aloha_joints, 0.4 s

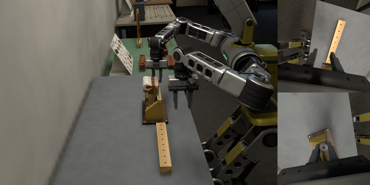R joints 107 35 -104 102 -77 84 -22, 437 -130 925, 0 0 -100, -100 7 0, 24. L joints 127 74 -106 123 -71 101 -37, 331 300 1000, 0 1 -100, 100 6 0, 42. Torso joints 338. Base. Camera 404 1253 1522, 9 -90 -43, -100 -7 -6
[2.211, 1.286, -1.844, 2.152, -1.240, 1.764, -0.638, 0.38, 1.863, 0.618, -1.808, 1.776, -1.351, 1.462, -0.379, 0.22, 0.338, 0.000, 0.000, 0.000]

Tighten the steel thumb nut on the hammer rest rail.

[2.211, 1.285, -1.844, 2.150, -1.238, 1.766, -0.638, 0.38, 1.912, 0.605, -1.870, 1.769, -1.314, 1.423, 0.532, 0.11, 0.337, 0.000, 0.000, 0.000]
